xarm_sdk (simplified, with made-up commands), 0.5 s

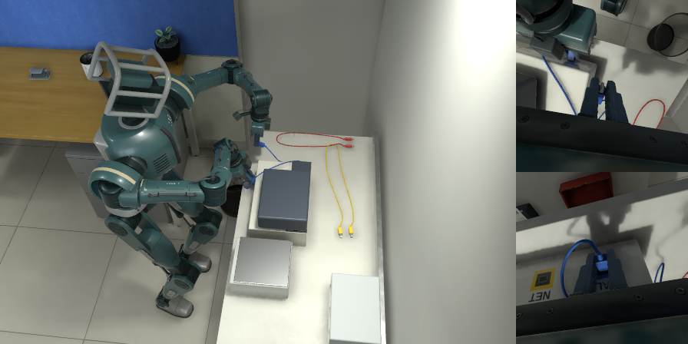R 363 158 47, 46 8 -89, -19 98 -1, 16. L 360 250 172, -7 -16 -98, -22 97 -14, 11. Base. Camera 823 -989 1680, -22 57 -79, 95 30 -4
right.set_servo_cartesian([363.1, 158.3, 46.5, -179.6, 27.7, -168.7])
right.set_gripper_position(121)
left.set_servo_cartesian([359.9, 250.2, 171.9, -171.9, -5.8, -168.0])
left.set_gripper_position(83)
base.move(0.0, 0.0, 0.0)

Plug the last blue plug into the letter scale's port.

right.set_servo_cartesian([362.9, 158.2, 47.4, -179.8, 28.9, -168.8])
right.set_gripper_position(0)
left.set_servo_cartesian([361.2, 250.8, 171.0, -171.9, -5.9, -167.9])
left.set_gripper_position(0)
base.move(0.3, 0.2, 0.0)
